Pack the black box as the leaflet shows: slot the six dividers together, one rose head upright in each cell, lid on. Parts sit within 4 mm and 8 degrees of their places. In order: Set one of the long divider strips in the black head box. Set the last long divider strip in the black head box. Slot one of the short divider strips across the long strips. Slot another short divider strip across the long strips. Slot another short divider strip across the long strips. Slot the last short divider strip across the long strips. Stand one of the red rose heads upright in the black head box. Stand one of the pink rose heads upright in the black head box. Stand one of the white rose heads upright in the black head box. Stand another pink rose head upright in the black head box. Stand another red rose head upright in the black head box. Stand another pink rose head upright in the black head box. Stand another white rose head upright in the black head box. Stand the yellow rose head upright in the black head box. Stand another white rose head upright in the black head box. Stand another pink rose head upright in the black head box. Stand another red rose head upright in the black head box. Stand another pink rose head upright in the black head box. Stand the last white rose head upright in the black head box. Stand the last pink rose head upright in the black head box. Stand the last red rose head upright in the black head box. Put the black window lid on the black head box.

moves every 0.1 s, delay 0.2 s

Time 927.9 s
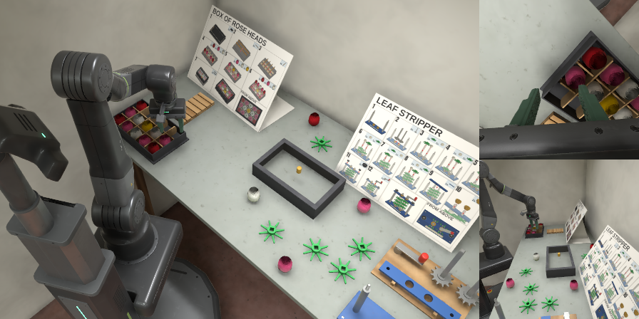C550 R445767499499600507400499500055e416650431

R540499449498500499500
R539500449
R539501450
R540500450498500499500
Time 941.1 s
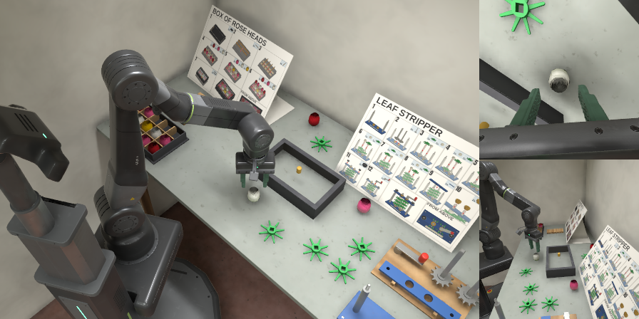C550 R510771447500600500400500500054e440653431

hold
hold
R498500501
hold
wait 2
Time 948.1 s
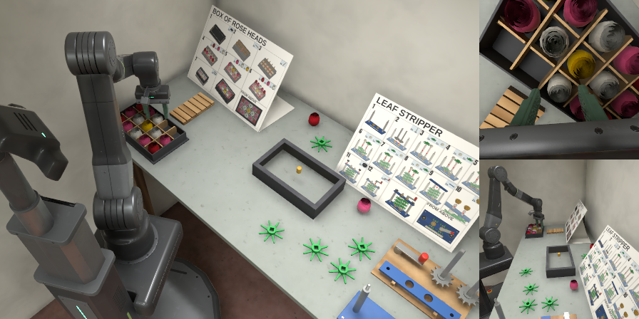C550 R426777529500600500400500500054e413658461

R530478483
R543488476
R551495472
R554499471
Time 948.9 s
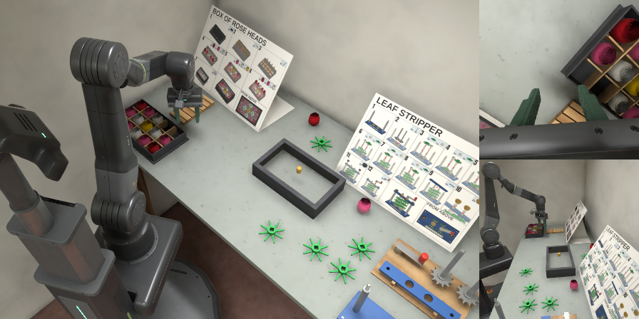C550 R459766511499600500400499500054e422653446

R555500470
R555500470
R555500470
R555500470
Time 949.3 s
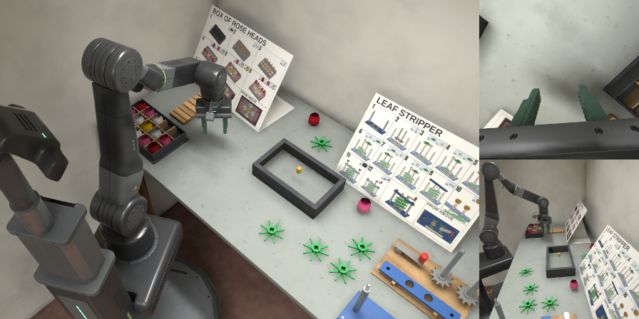C550 R482766498499600500400499500054e429654444

R555500470
R555500470
R555500470
R555500471
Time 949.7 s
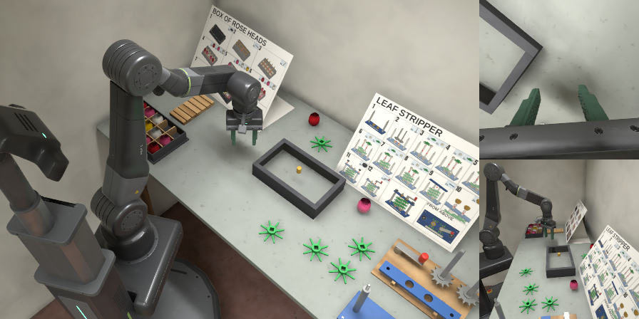C550 R503766486499600500400499500054e439656444

R554500471
R554500470
R554500470
R554500471
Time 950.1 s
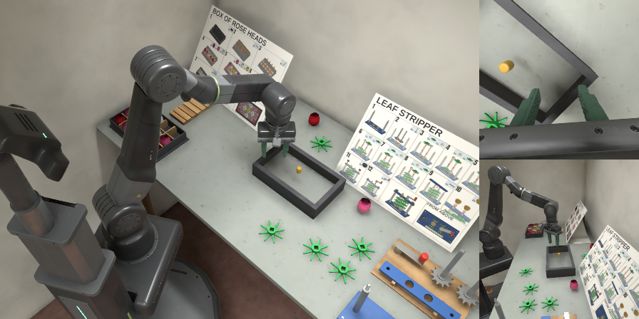C550 R527766473500600500400500500054e453660444

R554500471
R554499470
R553499470
R553500471
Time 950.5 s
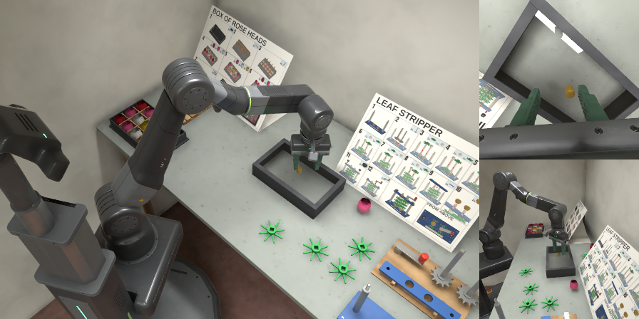C550 R553767458499600500400499500054e469668442

R553500471
R553500471
R550501472
R544503475
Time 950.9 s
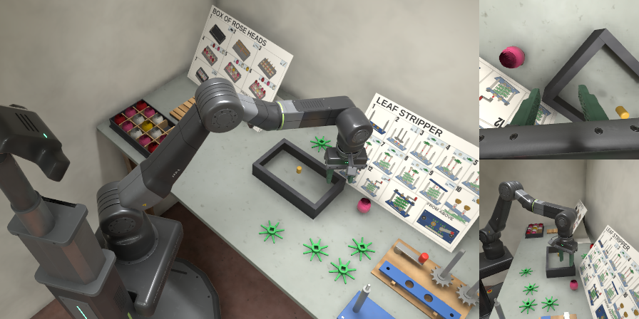C550 R574767447499600500400499500054e486680439

R530508483
R516511490
R506506496
hold
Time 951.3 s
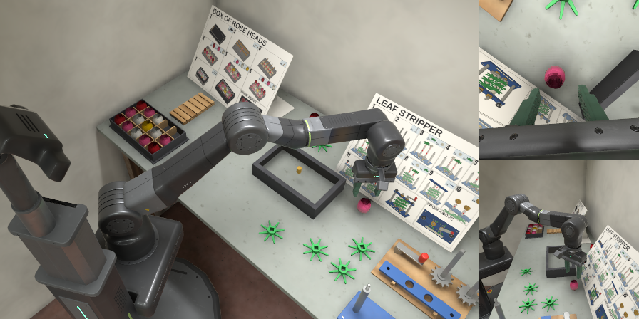C550 R594769436500600500400500500054e501696435

R499499500
hold
hold
hold
hold
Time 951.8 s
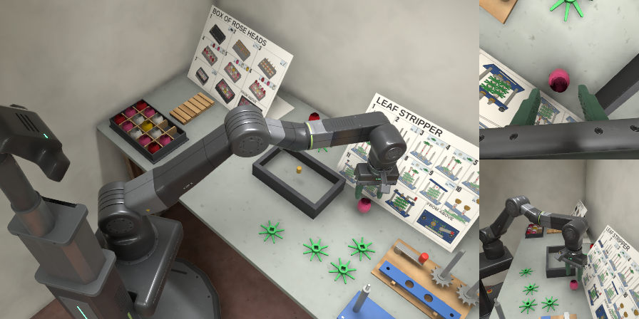C550 R595771435500600500400500500054e503698435

R498499501
hold
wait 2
R499504499
R499510499
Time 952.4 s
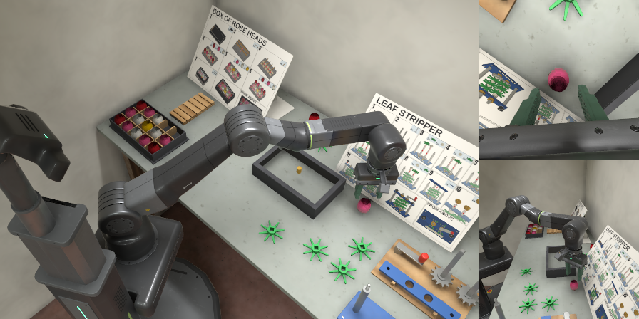C550 R594771436500600500400500500054e502698435

R500515499
R499516499
R499515500
R499512500
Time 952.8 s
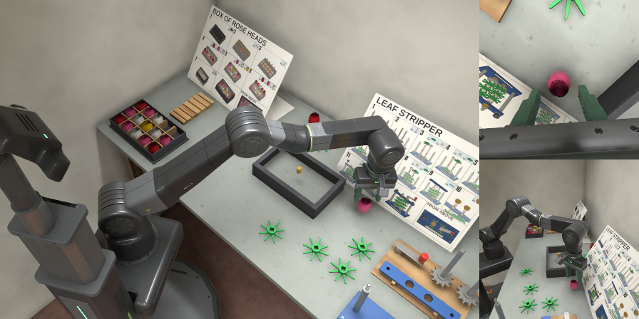C550 R595776435500600500400500500054e503699435

R499509500
R499505500500500500482
hold
R499500500
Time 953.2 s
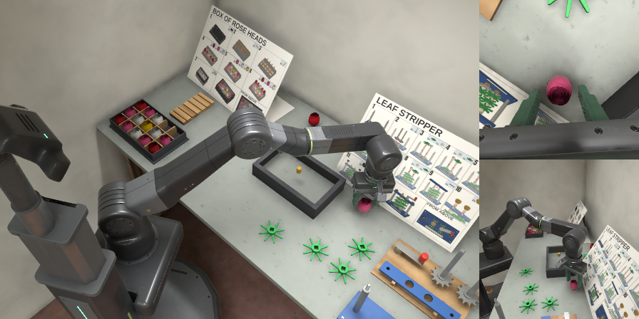C550 R595781435500600500400500500054e504700435

hold
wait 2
R499499499500500500494
R499496499
R499493500
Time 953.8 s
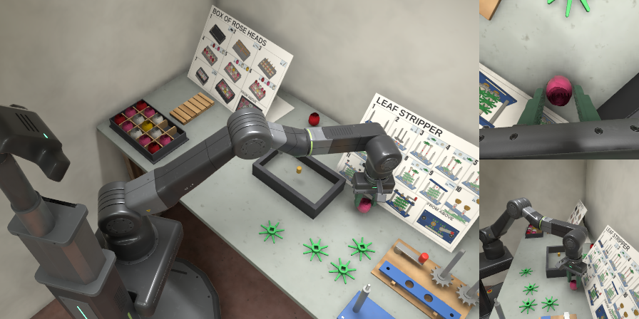C550 R595781435500600500400500500041e504700435

R498489500
R498485500
R495473501
R488464504
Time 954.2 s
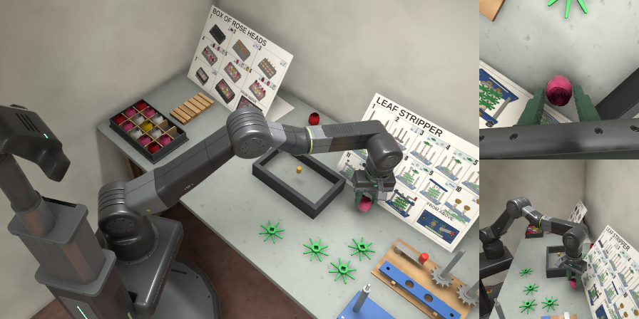C550 R595779435500600500400500500041e504700435

R474468509
R459480513
R448490518
R442496520
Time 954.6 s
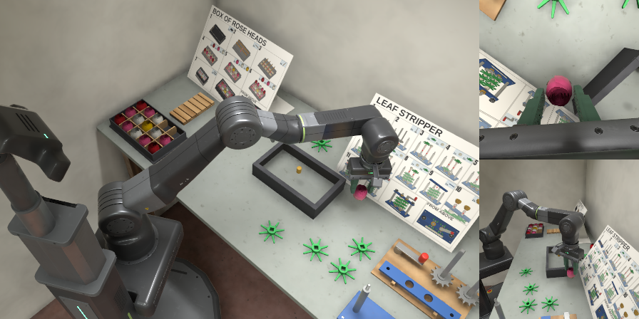C550 R587766438500600500400500500041e497691436

R439499521
R439499521
R439499521
R439499520
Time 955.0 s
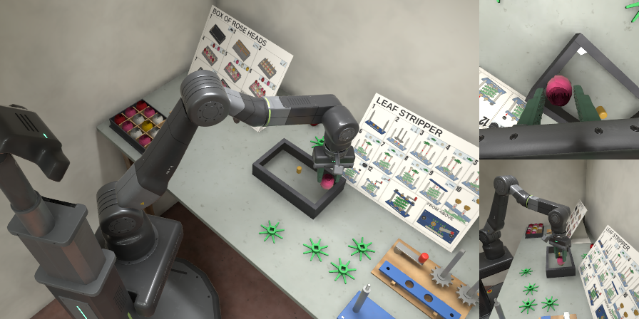C550 R565764446501600500400501500041e478673438

R439499521
R440499521
R440499523
R441499524
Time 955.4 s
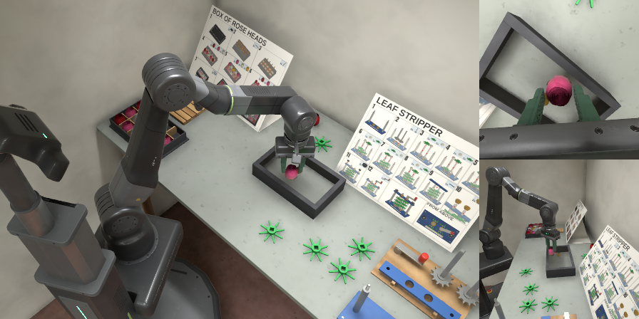C550 R539764456500600500400500500041e459661439

R441499526
R442499528
R443499530
R445499532
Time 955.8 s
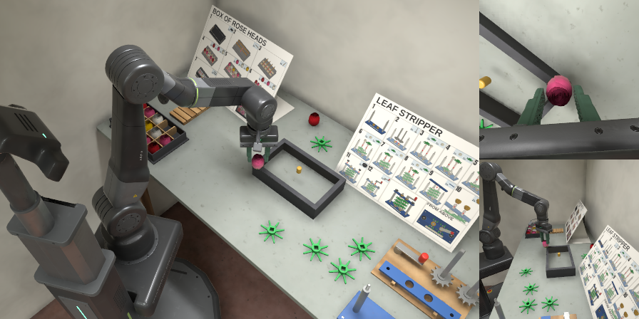C550 R510764468500600500400500500041e441655438

R446499534
R446499536
R447499537
R448499537
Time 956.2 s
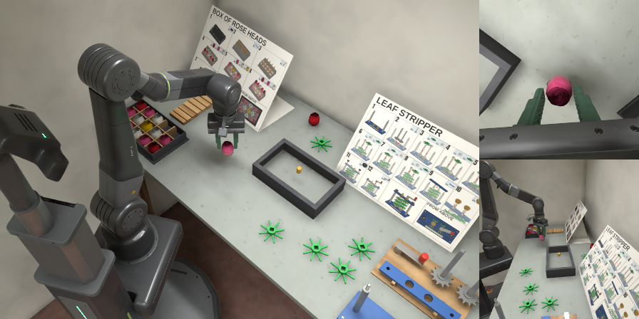C550 R487764483501600499400501500041e429652436

R448500537
R447500538
R447500538
R448499537
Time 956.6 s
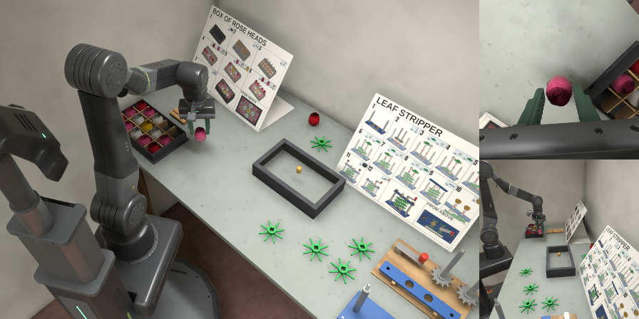C550 R464764499501600499400501500041e422651437

R451500536
R455501533
R466504525
R479505516
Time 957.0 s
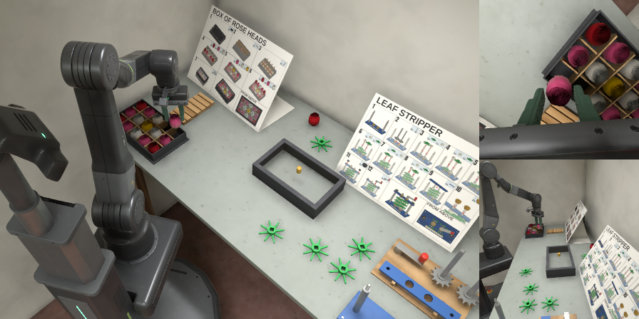C550 R442764514501600499400501500041e418652442

R491504508
hold
R500499500
R500499500
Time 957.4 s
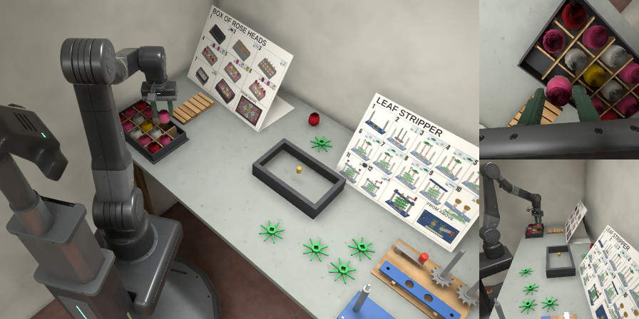C550 R434766520500600500400500500041e415654448

hold
hold
R501500499
hold
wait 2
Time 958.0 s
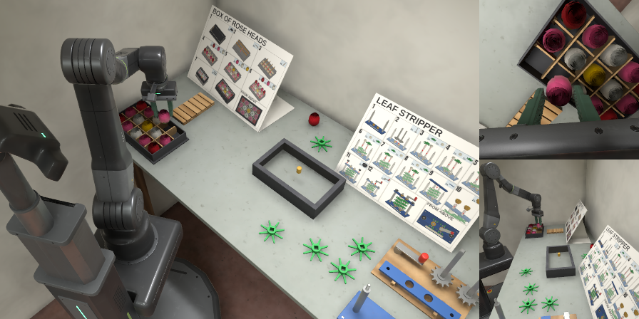C550 R435766520500600500400500500041e415654448

R500505499
R500511499
R500515500
R500517500
R500518499
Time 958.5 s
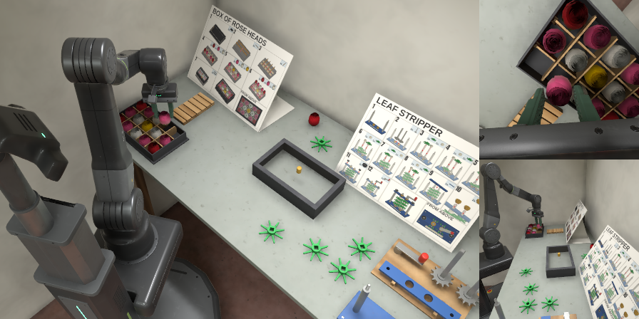C550 R435768520500600500400500500041e415654449

R500516499
R500512499
R500509499500500500513
hold
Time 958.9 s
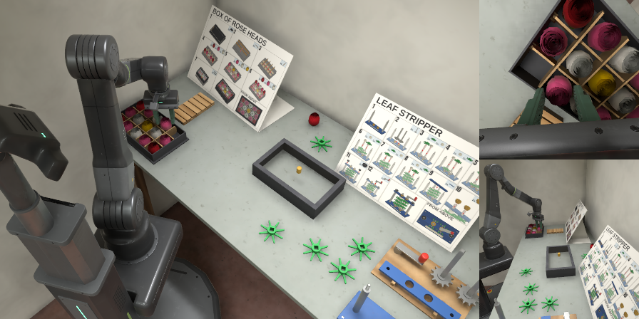C550 R435776520500600500400500500041e416656454

hold
R500499499
R500498499
R500493499
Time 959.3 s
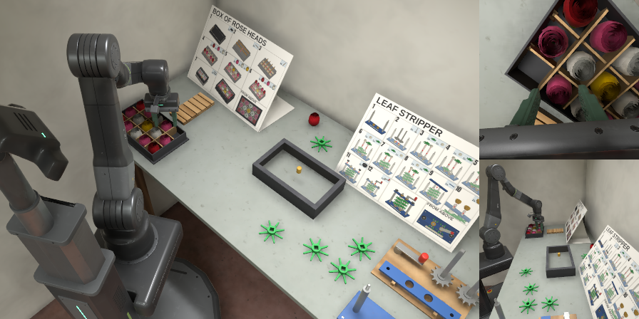C550 R435779520500600500400500500054e416656456

R501484499
R506473499
R514466499
R530472499
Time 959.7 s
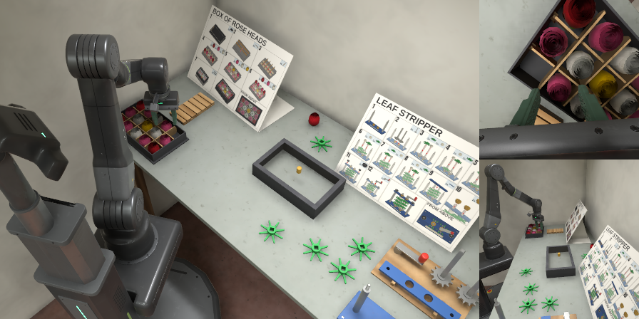C550 R435775520500600500400500500054e416655454

R545483498
R555492497
R560497497
R562500497
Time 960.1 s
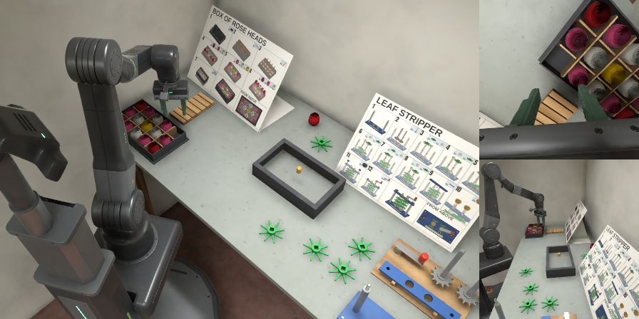C550 R444765520500600500400500500054e419654448

R562500497
R562500497
R562500497
R563500497
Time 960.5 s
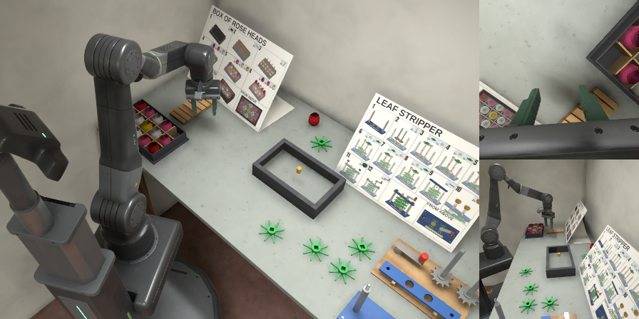C550 R473763518499600500400499500054e429656454

R562500497
R562500498
R561500499
R561500502
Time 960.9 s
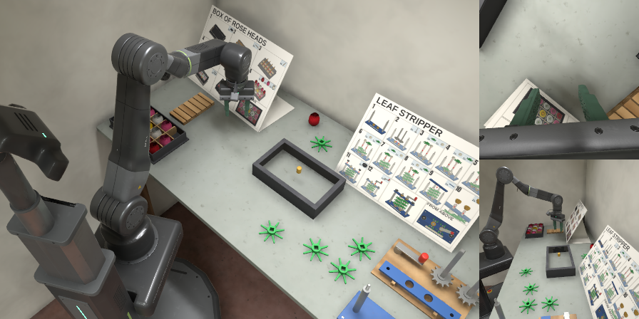C550 R501763517499600500400499500054e442662460

R561499505
R560499508
R559500511
R558500516
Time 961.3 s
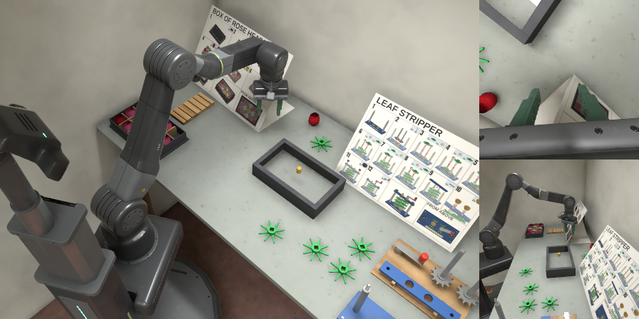C550 R528763517499600500400499500054e459672467

R556500519
R550504520
R542509520
R527514514
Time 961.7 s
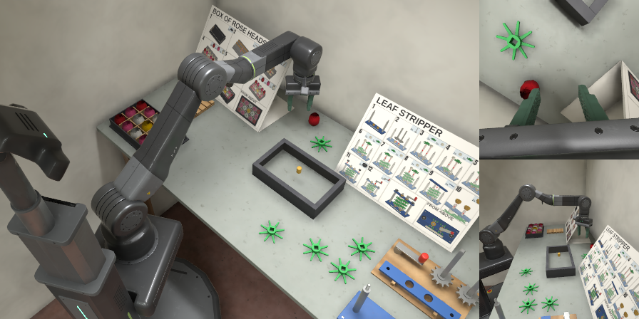C550 R551764523499600499400499500054e477690475

R513517507
R504510502
hold
hold
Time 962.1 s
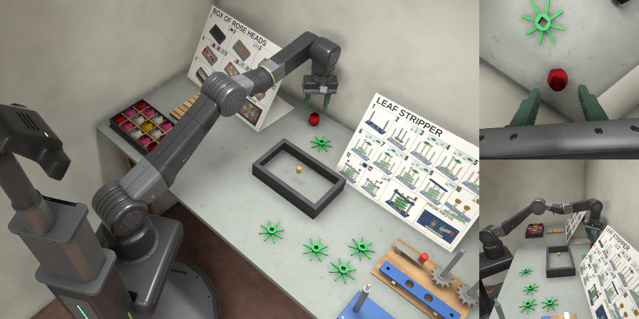C550 R567770530499600499400499500054e488710482

hold
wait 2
R497498500
hold
hold
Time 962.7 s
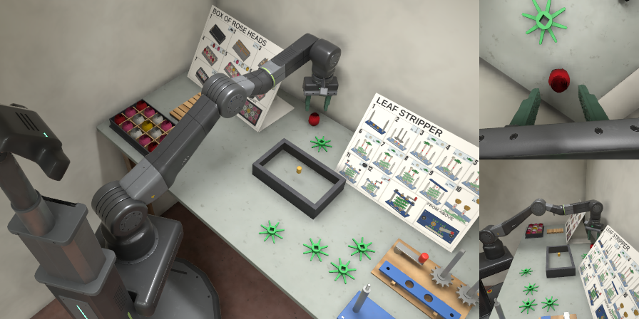C550 R568771530500600500400500500054e488711482

hold
R499504499
R500510499
R500515499
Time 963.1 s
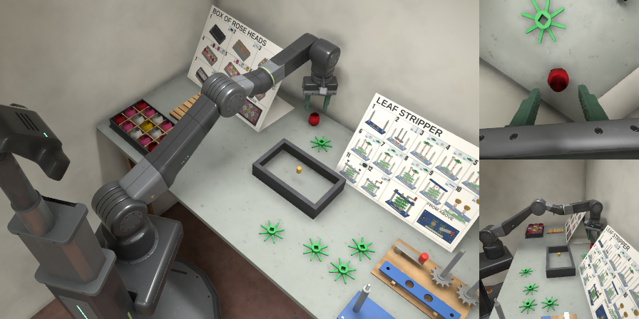C550 R567770530500600500400500500054e488710483

R499517499
R498515499
R499511499
R499507499
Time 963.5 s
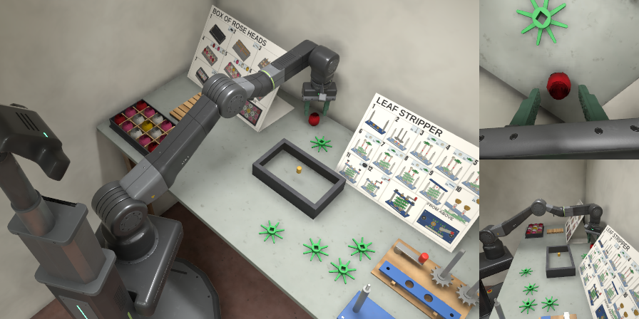C550 R568777530500600500400500500054e488711483

R499505499500500500482
hold
hold
hold
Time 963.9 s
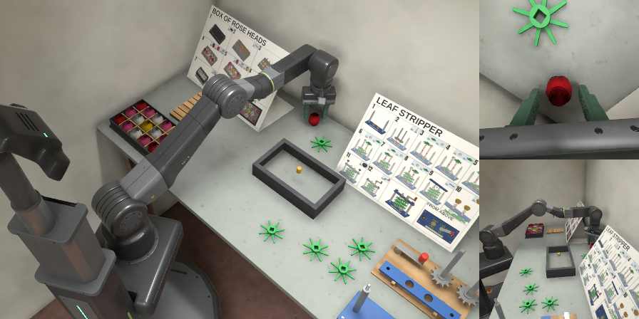C550 R568781530500600500400500500054e488712483

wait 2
R499499500500500499494
R499496500
R498492499
R498489499
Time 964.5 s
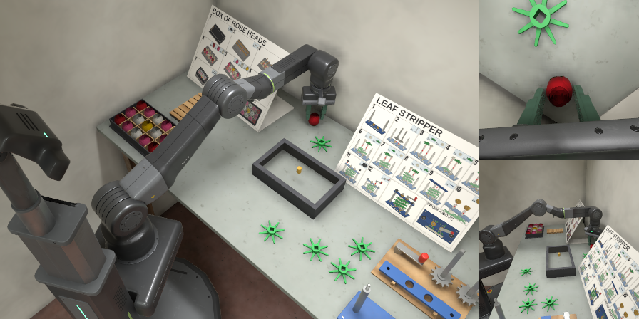C550 R568781530500600500400500500041e488712483

R498485499
R495474498
R488464495
R474467490
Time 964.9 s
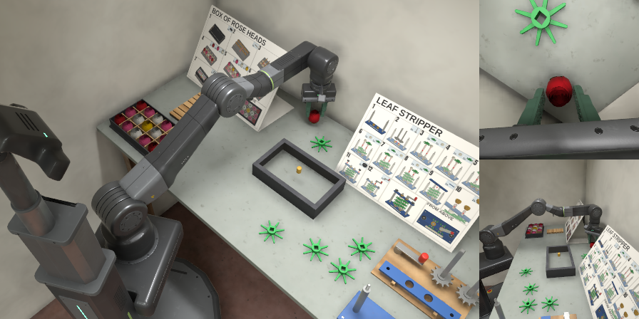C550 R567778530500600500400500500041e488710483

R459479484
R448489480500500501500
R441496478
R439499478
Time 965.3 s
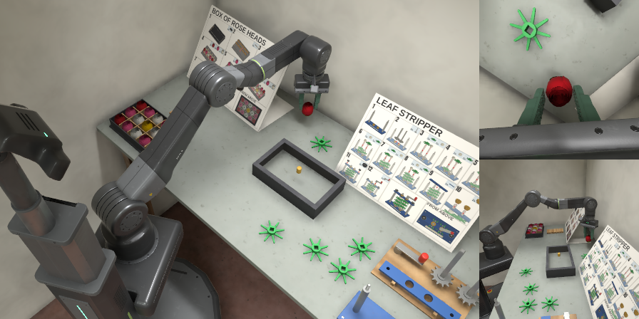C550 R557765526501600500400501500041e478693477

R438499478
R438499480
R438499482
R437499485
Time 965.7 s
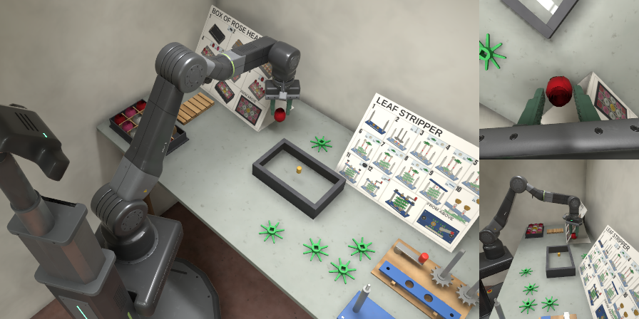C550 R531764517500600500400500500041e460673467

R436499488500500500500
R436499491
R436499494
R436499497
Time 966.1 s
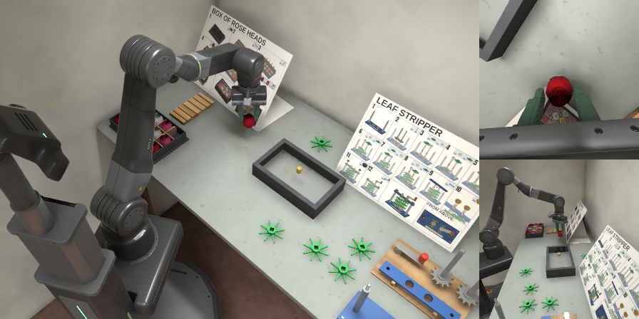C550 R504764511501600500400501500041e443661457

R436499499
R435499501
R436499502
R439500503
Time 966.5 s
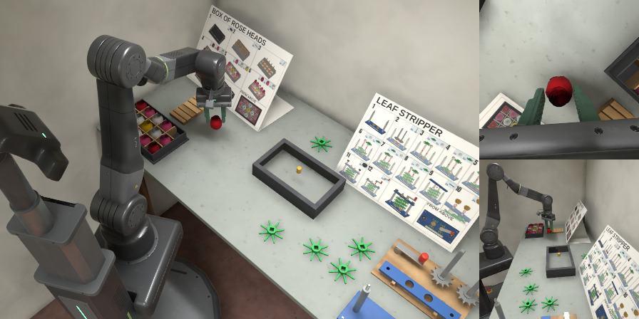C550 R476764510501600500400501500041e428655449

R445501502
R459503502
R475505502
R488504501
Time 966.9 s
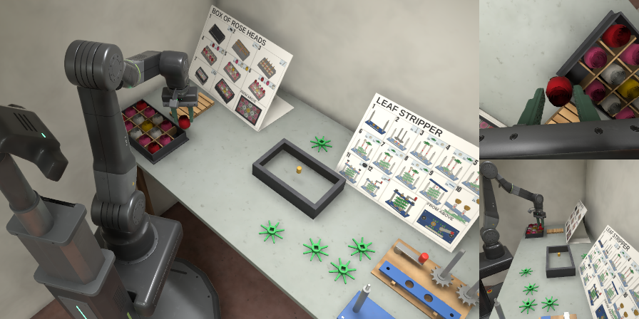C550 R450765511501600500400501500041e419652442

hold
hold
hold
hold
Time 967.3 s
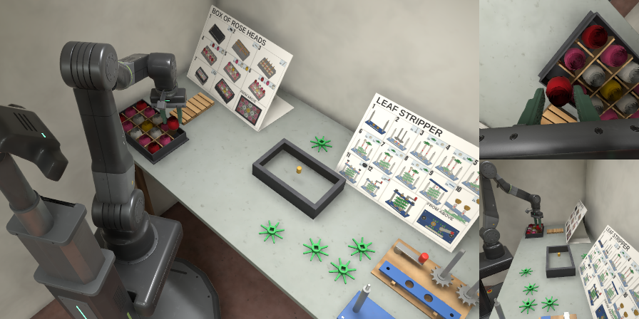C550 R443766512500600500400500500041e417652442

R500500500
R501500500
R501500500
R501500500
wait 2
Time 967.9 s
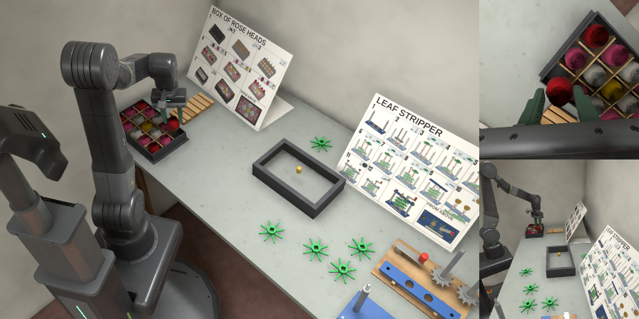C550 R443766512500600500400500500041e417652442

R500505499
R500510498
R500515499
R500518499
R500518499
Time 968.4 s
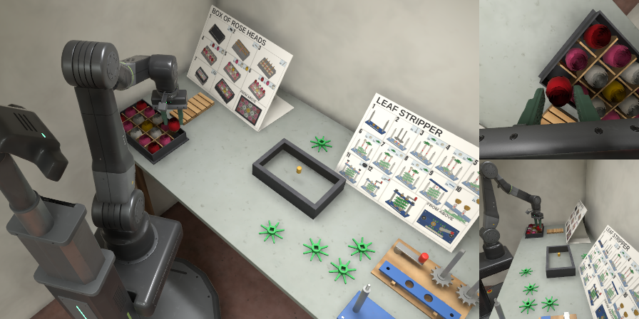C550 R443769512500600500400500500041e418653444

R500516500
R500513499
R500509499500500500513
hold
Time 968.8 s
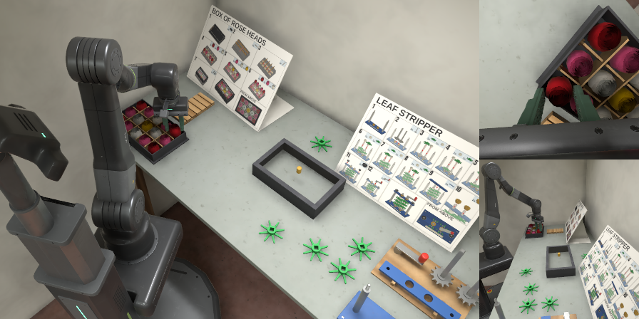C550 R444776512500600500400500500041e418654449

R500501500
hold
hold
hold
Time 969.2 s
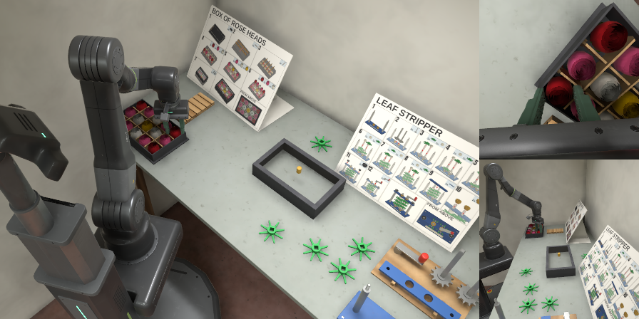C550 R444779512500600500400500500047e419655451

R500498499
R500492499
R500484499500501500486
R500470499500503500500
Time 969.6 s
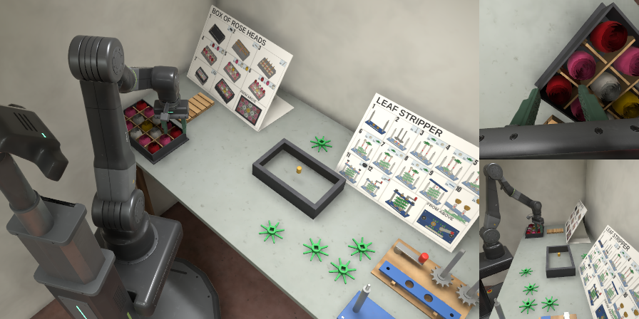C550 R444778512500600500400500500054e419655451

R503459498500506500500
R512460494500509500500
R522468489500510500500
R536481483500510500500
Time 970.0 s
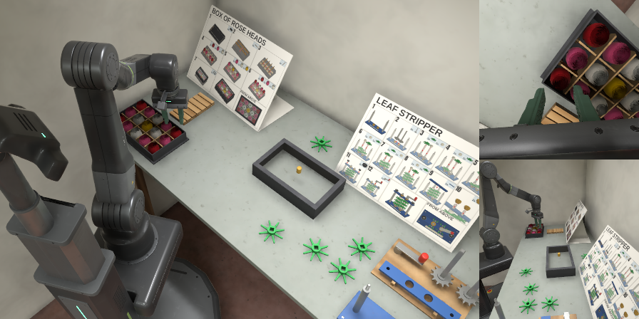C550 R445764511500600500400500507040e418652442

R548491478500510500500
R554498476500510500500
R555500475500510500500
R556500474499510499500
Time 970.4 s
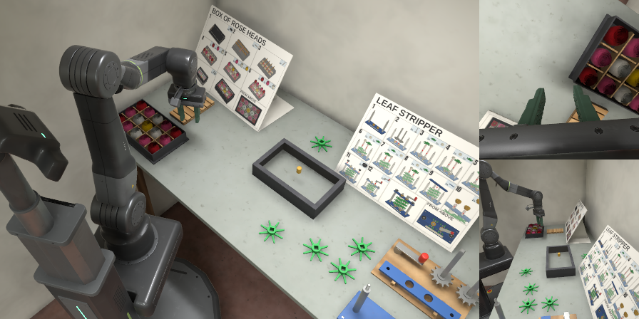C550 R459757504500600500402500520040e420651435

R556500474499510499500
R556501475500510499500
R556500475500510499500
R556500474499510499500
